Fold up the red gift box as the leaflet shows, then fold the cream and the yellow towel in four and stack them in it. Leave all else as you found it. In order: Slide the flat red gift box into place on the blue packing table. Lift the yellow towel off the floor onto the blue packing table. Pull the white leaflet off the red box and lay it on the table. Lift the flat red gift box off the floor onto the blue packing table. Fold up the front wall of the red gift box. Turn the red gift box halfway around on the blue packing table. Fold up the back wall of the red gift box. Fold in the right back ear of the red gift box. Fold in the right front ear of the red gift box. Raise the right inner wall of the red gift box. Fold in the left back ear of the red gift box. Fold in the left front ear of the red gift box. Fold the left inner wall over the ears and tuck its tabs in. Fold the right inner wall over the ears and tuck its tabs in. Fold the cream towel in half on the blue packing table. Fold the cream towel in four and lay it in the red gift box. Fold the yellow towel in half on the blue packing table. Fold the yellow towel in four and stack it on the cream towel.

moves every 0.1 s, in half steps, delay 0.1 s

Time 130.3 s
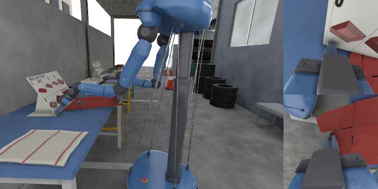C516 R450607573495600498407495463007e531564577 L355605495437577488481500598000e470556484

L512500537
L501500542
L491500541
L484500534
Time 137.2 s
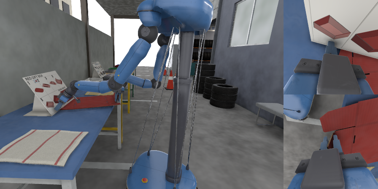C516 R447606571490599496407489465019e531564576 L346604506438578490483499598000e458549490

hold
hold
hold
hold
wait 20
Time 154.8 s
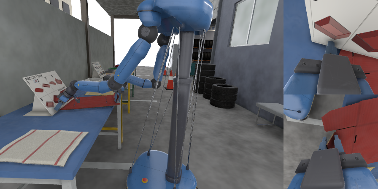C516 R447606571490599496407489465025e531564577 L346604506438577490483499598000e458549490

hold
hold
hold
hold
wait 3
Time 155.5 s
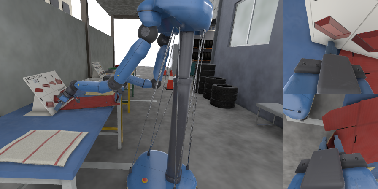C516 R447606572490599496407489465025e531564577 L346604506438577490483499598000e458549490

hold
hold
hold
hold
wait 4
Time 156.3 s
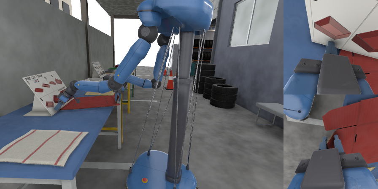C516 R448606572490599496407489465025e531564577 L346604505437577490482499598000e458549490

hold
hold
hold
hold
hold
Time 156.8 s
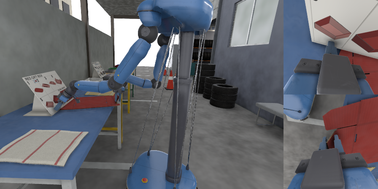C516 R448606572490599496407489465025e531564577 L346604505437577489482499598000e458549490

hold
hold
hold
hold
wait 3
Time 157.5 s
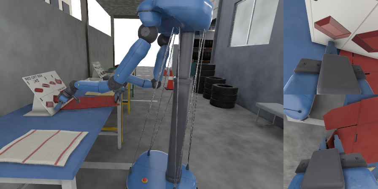C516 R448606572490599496407490465025e531564577 L345604505437577489482499598000e458548490

hold
hold
hold
hold
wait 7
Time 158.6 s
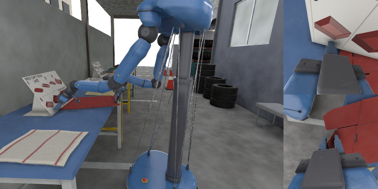C516 R448606572491599496407490465025e531564577 L345604505437577489482499598000e458548490

hold
hold
hold
hold
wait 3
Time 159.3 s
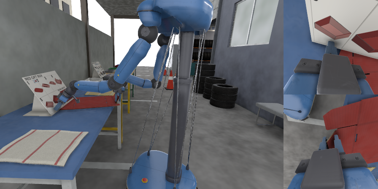C516 R448606572491599496407490465025e531564577 L345604505437577489482499598000e458548490

hold
hold
hold
hold
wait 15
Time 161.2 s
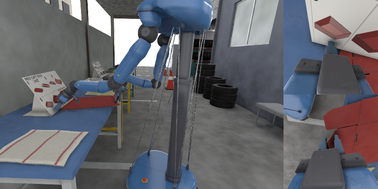C516 R448606572491599496407490465025e531564577 L345604505437577489482499598000e458548490

hold
hold
hold
hold
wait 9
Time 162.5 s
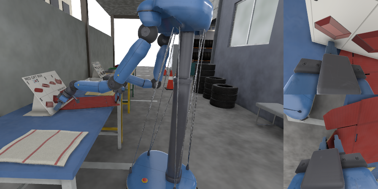C516 R448606572491599496407490465025e531564577 L345604505437577489482499598000e458548490

hold
hold
hold
hold
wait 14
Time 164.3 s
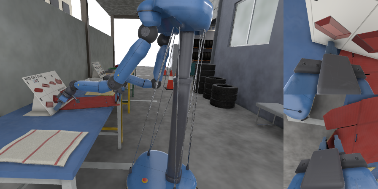C516 R448606572491599496407490465025e531564577 L345604505437577489482499598000e458548490

hold
hold
hold
hold
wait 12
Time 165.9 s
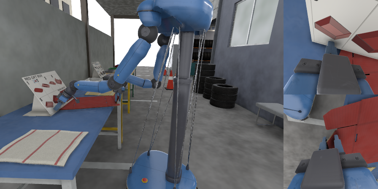C516 R448606572491599496407490465025e531564577 L345604505437577489482499598000e458548490

hold
hold
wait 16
L486508485
L493508488
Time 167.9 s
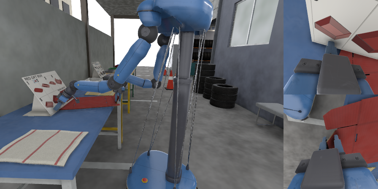C516 R448606572491599496407490465024e531564577 L345604505437577489482499598000e458548490

L499508491
L504508495
R519510507505496490490 L508508497
R519512507504496488491 L508508497
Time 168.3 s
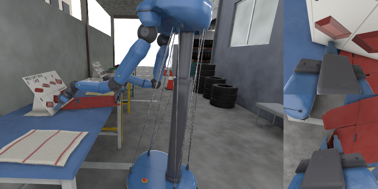C516 R448606572491600497407491465016e531564577 L347604505437577489481499598000e460550490

R516512506504498488492 L506508498
R513512506505498490493 L507510500
R513512506504498491494 L509508504
R513512506504498491495 L511508502
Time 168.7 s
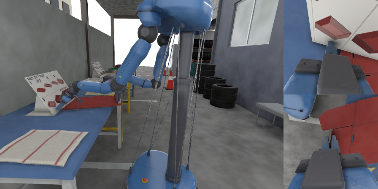C516 R449605572493600497407492464009e531564577 L349604506436576488481500598000e462551490

R509512504503498493495 L514508503
L513508506
L508502505
hold
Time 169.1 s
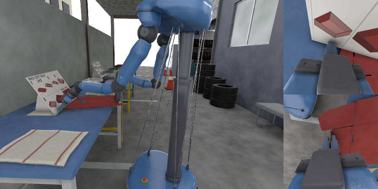C516 R450606573494600498407494465007e531564577 L352605507437577487480500598000e464552490

hold
hold
L498500501
hold
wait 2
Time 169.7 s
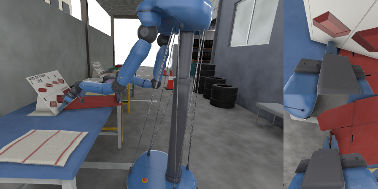C516 R450606573495600498407494464007e531564577 L352605507437577487480500598000e465552490

hold
R498500501500500500500
hold
hold
hold
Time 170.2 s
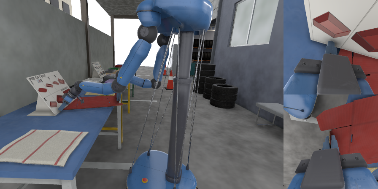C516 R449605573494600498407494465007e531564577 L352605508437577487480500598000e465552490

R500500500500500500500
hold
hold
hold
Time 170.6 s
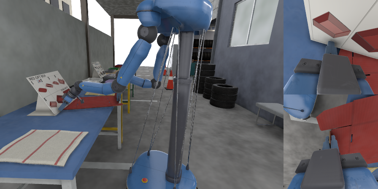C516 R449605573494600497406493465006e531564577 L352605508437577487480500598000e464552490

R500500500500500500507
hold
hold
hold
hold
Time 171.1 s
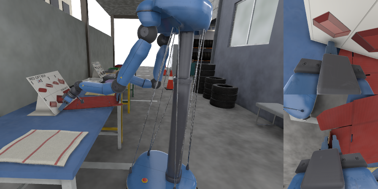C516 R449605573494600497406493465014e531564577 L352605508437577487480500598000e464552490

hold
hold
R502504499502498499500
R504514500502496496500
R507518500501496494500
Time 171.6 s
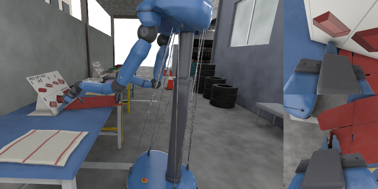C516 R450607573495600498407495464014e531564577 L352605508437577487480500598000e464552490

R503512501
R500506500
R500506500
R501506502
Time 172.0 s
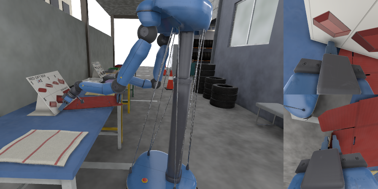C516 R450609573496600498407496463014e531564577 L352605507437577487480500598000e464552490

R503506501
R503506501
hold
hold
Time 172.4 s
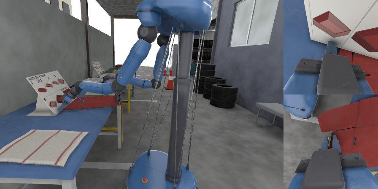C516 R450609573496600498407495463014e531564577 L352605507437577487480500598000e464552490

hold
R500504500502500499493
R500504500502500499493
R500504500500500500493
R503504501499500498494
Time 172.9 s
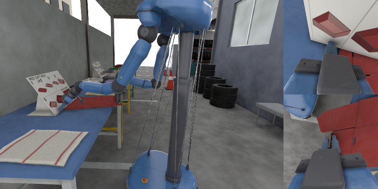C516 R450609573495600498407495463009e531564577 L352605508437577487480500598000e464552490

hold
hold
hold
hold
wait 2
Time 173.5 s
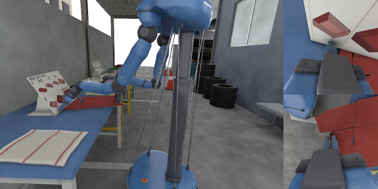C516 R450609573495600498407495464007e531564577 L352605508437577487480500598000e465553490

hold
hold
hold
hold
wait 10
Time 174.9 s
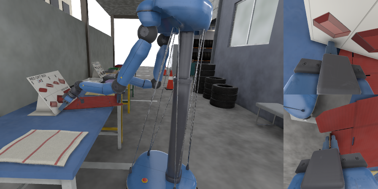C516 R450609573495600498407495464007e531564577 L352605508437577488480500598000e465553490

hold
hold
hold
hold
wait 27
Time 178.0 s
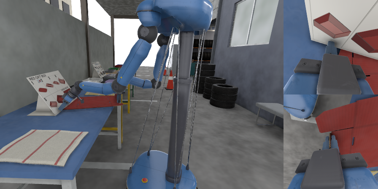C516 R450609573495600498407495464007e531564577 L352605507437576487480500598000e465552490

hold
hold
hold
hold
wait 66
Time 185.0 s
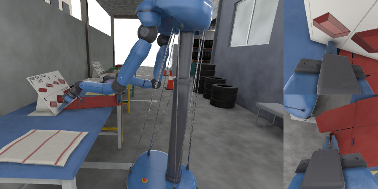C516 R450609573495600498407495464007e531564577 L352605507437576487480500598000e465553490

hold
hold
hold
hold
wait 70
